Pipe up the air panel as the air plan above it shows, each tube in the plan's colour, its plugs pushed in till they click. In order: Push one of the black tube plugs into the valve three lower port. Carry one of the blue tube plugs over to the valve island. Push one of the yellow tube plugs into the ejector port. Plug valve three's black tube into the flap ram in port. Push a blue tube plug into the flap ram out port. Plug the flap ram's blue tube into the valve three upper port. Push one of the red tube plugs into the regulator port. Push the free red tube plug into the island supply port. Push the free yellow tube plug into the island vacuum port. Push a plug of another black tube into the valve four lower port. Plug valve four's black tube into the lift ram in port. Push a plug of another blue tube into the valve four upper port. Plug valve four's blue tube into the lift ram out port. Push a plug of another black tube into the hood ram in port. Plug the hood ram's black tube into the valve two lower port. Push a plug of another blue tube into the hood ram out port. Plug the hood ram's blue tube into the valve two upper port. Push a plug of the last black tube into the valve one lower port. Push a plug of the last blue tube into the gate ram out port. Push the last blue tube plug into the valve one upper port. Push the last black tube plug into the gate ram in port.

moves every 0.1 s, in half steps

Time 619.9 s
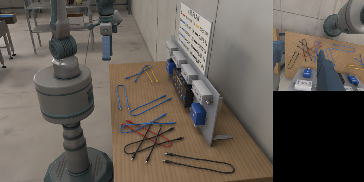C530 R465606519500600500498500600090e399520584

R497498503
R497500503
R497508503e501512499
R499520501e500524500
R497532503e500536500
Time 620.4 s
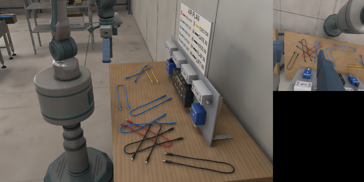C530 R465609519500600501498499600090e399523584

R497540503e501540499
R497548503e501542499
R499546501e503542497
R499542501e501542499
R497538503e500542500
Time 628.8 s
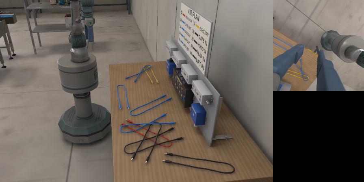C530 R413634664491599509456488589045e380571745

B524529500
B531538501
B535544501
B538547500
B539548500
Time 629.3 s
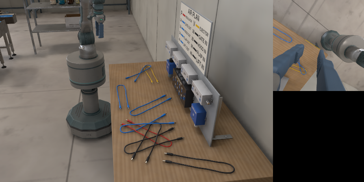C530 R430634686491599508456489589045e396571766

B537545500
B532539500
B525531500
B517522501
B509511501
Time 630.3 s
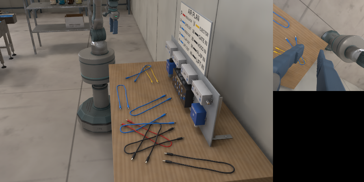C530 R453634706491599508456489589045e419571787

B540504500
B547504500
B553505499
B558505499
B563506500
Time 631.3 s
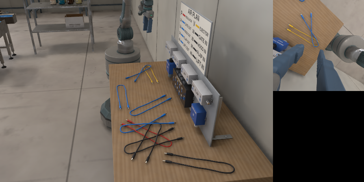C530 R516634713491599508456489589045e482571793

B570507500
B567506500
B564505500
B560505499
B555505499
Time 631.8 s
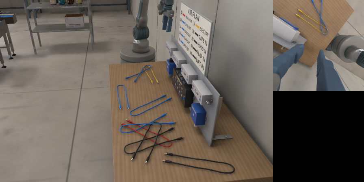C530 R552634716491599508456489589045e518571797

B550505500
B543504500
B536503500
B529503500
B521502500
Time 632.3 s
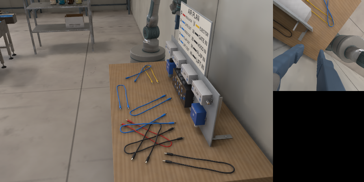C530 R574634718491599508456489589045e540571799

B512501500
hold
hold
hold
hold
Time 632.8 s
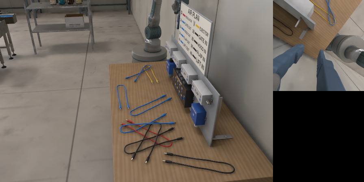C530 R576634719491599508456489589045e543571800

hold
hold
R500500500
R506508492
R515520478
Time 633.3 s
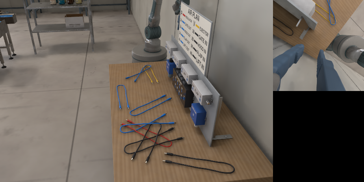C530 R578635717491599508456489589045e543571798

R526536460
R537548448
R541554444497500500500
R543556443
R541556441
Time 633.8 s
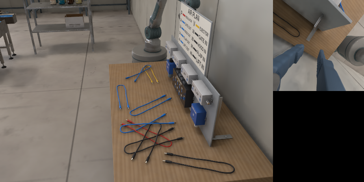C530 R589649702491599508456489589045e551577784

R539558438497500500500
R534560439
R531562442496502498500
R527564441
R523564442
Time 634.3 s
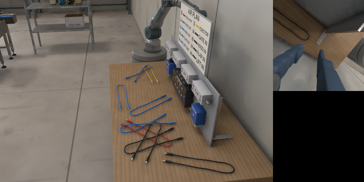C530 R598667686491599507457490590045e560589767

R513568443
R504572445
R500574446
R500576452
R499578457
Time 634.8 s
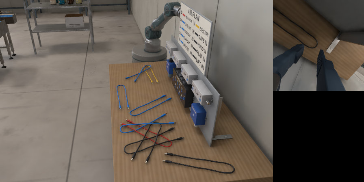C530 R600688671491599507457490590045e565603752

R499576463
R500568470
R500556479
R499538487
R499522493
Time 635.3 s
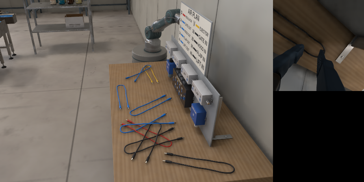C530 R600704664491599506457490590045e568614744

R499510499
hold
hold
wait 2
R499498501500500500462
R499500499
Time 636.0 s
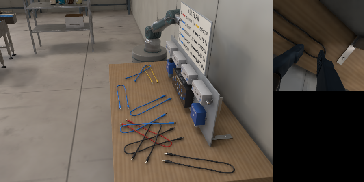C530 R600705664491599506457491590045e568615744

R499502496
R500504494
R500504494
R500504494
R499504496
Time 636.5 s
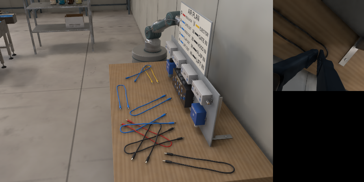C530 R601706662491599506457490590003e568618742

R499506496500498500500
R499506496
R499506496
R499506499
R499506501
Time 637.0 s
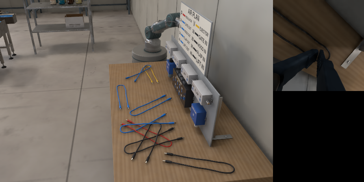C530 R601709660491599506457490590003e569621740

R499508501
R499508501
R499508501
R497508503
R497508503
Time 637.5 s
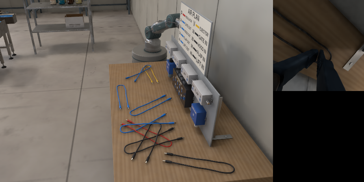C530 R601712660491599506457490590003e569622740

R499508501
R499508501
R500508503
R497496503
hold
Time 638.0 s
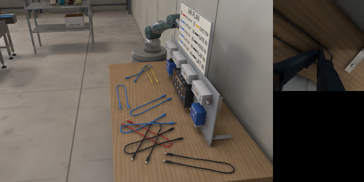C530 R601714660491599506457490590003e569623739

hold
hold
R500496503
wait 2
R497500503
R498504504
R498508504
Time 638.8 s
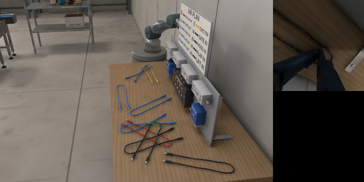C530 R601714660491599506457491590003e569623740

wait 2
R498506504
R498506510
R500506521501502499500
R502506538
R504506555503500497500
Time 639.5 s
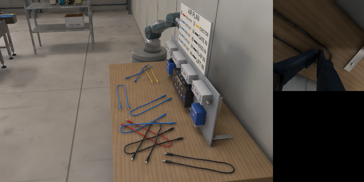C530 R601714663492600506458491590003e569619741

R506506567503498497500
R506506573504498496500
R507508574504500496500
R507506574507500496500
R509504576507500496500
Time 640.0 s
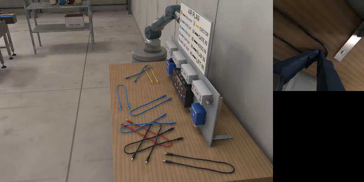C530 R603714679496600508457491590003e568607750

R509502576506500495500
R506502575506500495500
R500500572507500496500
R498498572509500495500
R496500571506502495500
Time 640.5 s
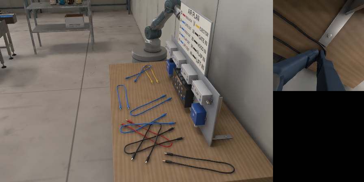C530 R604714697500599512457489589003e566597759

R493500570504502496500
R492500572504500496500
R492500569504500496500
R492500569
R491498567506500497500
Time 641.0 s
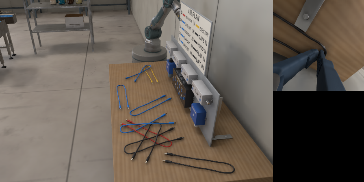C530 R603713714503599515457488589003e563589768

R486498569
R481498566503502497500
R478498563
R471500558
R463500555503500500500
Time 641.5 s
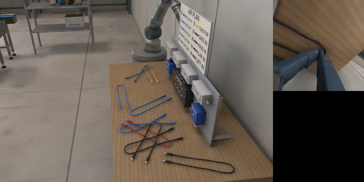C530 R598713730505599516457487590003e559582777

R453502550
R447504543
R440504535
R433506528503500503500
R430506520503498503500
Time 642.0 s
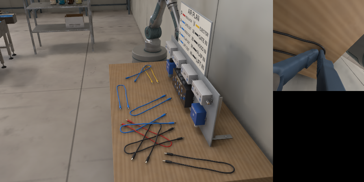C530 R585713740505598517457487589003e553578783

R427508517503496503500
R426510513501496504500
R424510509501494507500
R422510506501492507500
R422512503501490507500
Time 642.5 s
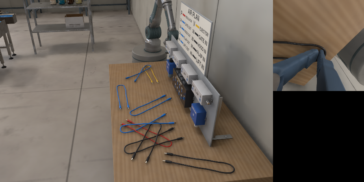C530 R569713743504598518453486587003e545575786

R421512499501488507500
R421512496501488507500
R418510493500486508500
R420510492498486510500
R421508490500484508500
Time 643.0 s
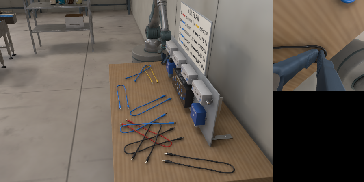C530 R551713741499598518443485581003e539575786

R424508490500482508500
R424506490497482508500
R500498500500500500500
R500498500
hold
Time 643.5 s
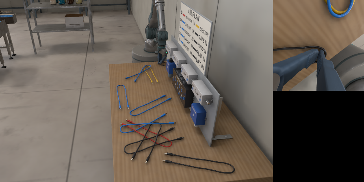C530 R545713741498598519439484577003e538575786

hold
hold
R497480500
R497460500497502500500
R495434494497510500500
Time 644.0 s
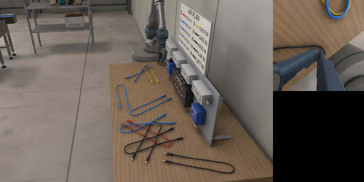C530 R545709741497598518439484578003e537573790

R489414485496522501500
R479400471493536501500
R470396460491546502540
R462398448491550502540
R459406443493550504540
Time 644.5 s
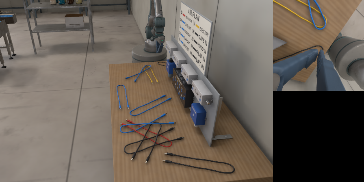C530 R539684731501599512469489594011e533569804

R458418444494546505533
R460430447494542505500
R466442456496530504500
R472454466497518503500
R481468476499510501500
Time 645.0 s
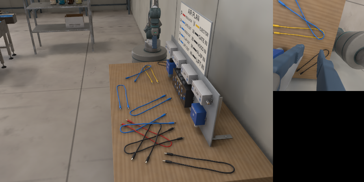C530 R530666718500600507501493600044e532570803

R489478485499504501500
R493488493
hold
hold
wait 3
R501498501
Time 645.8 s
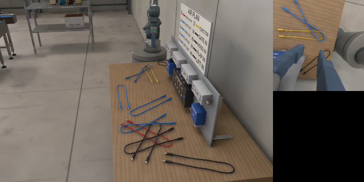C530 R528664716500600507503493600044e531570802

hold
hold
hold
B498500500
B493499500
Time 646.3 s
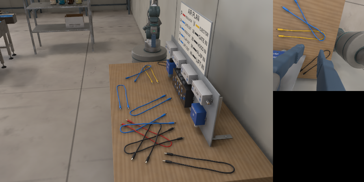C530 R528664716500600507503493600044e531570802

B485498500
B476498500
B468497500
B461496500
B454495500
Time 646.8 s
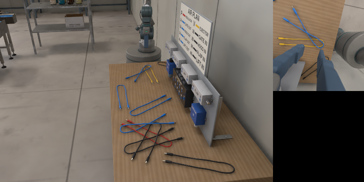C530 R512664714500600507503493600044e517570800

B448495500
B443494500
B439493500
B435493500
B432493500
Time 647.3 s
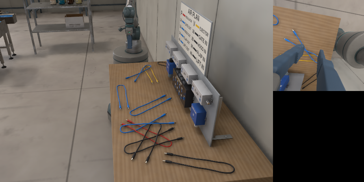C530 R479664710500600507503493600044e486570796

B430493500
B429493500
B429493500
B430493500
B432493500
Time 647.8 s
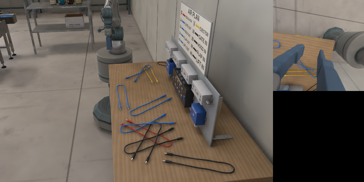C530 R441664706500600507503493600044e448570792

B435493500
B439493499
B444494499
B450495500
B456496500
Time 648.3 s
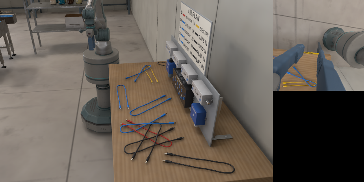C530 R410664703500600507503493600044e416570789

B462496500
B470497500
B478498500
B486499500
B493499500
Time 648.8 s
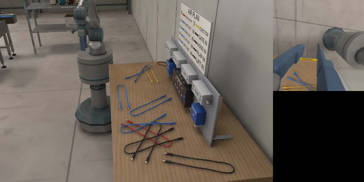C530 R397664701500600507503493600044e401570787

B495494500
B489485500
R499500499 B479475501
B471466501
B465459500
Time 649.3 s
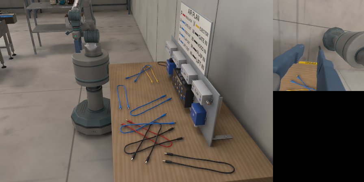C530 R388664689500600506503494600044e393570777

B462455500
B461454500
B463456501
B467461501
B473469500
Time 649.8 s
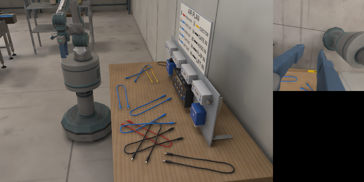C530 R368664666500600507503493600044e373570754

B481478500
B491489500
B498496500
B501495500
B502489500
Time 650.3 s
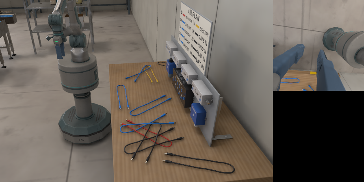C530 R365663661500600506503494600044e368570747

B503483500
B503477500
B503472500
B504467500
B505462500
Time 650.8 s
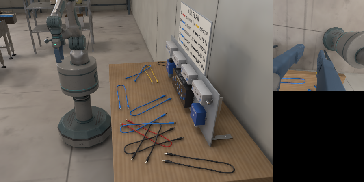C530 R367664646500600506503494600044e370570733

B506458500
B506453500
B506449500
B506445500
B507441500
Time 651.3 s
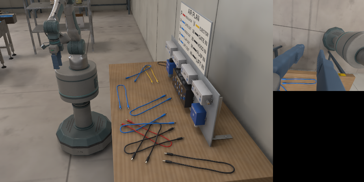C530 R371664619500600507503493600044e373570707

B508438501
B509435501
B509433500
B508431500
B509429500
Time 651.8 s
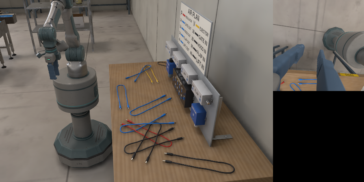C530 R376664583500600507502493600044e378570672

B509427500
B509427500
B509426500
B509426500
B509426500
